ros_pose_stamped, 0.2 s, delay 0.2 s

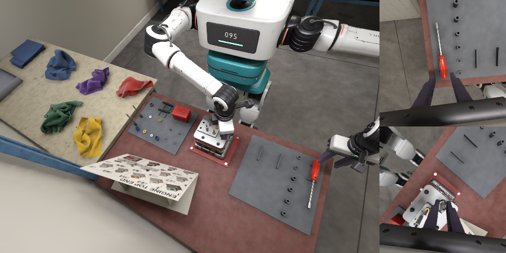R 424 95 175, 0 0 -100, 86 52 0, 20. L 342 507 121, 0 0 -100, 5 -100 0, 44. Base. Camera 724 209 866, -35 -34 -88, -47 87 -15
right_pose: {position: {x: 0.4243, y: 0.0949, z: 0.1750}, orientation: {x: 0.491, y: 0.871, z: -0.001, w: 0.002}}
right_gripper: {position: 0.0198}
left_pose: {position: {x: 0.3418, y: 0.5068, z: 0.1215}, orientation: {x: 1.000, y: 0.026, z: 0.001, w: 0.000}}
left_gripper: {position: 0.0439}
base: {forward: 0.0000, left: 0.0000, turn_left: 0.000}

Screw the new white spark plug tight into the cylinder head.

right_pose: {position: {x: 0.4235, y: 0.0952, z: 0.1741}, orientation: {x: 0.501, y: 0.865, z: 0.000, w: 0.001}}
right_gripper: {position: 0.0348}
left_pose: {position: {x: 0.3418, y: 0.5067, z: 0.1217}, orientation: {x: 1.000, y: 0.026, z: 0.001, w: 0.001}}
base: {forward: 0.0001, left: 0.0001, turn_left: 0.000}
